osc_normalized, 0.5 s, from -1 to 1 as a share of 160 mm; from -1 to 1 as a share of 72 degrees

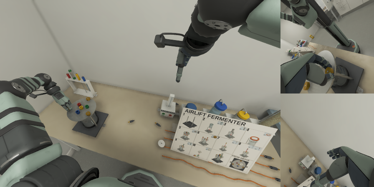R 457 -22 512, 0 0 -100, 100 0 0, 81, tips 13 -10 103, 18 89 104, 3 90 105, -11 90 102. L 350 557 194, -1 -1 -100, 31 95 -1, 15, tips 10 -26 103, 18 -52 104, 4 -55 105, -9 -36 47. Base. Camera 130 26 717, 66 19 -73, 28 -96 0

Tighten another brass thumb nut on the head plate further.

[0.000, 0.000, 0.000, 0.000, 0.000, 0.000, -1.00, 0.000, 0.000, 0.000, 0.000, 0.000, 0.000, 0.000, 0.000, 0.000, 0.000, 0.000, 0.000, -0.007, 0.004, -0.001, 0.002, -0.002, -0.098, 1.00, 0.000, 0.000, 0.000, 0.000, 0.000, 0.000, 0.000, 0.000, 0.000, 0.000, 0.000, 0.000, 0.000, 0.000, 0.000]
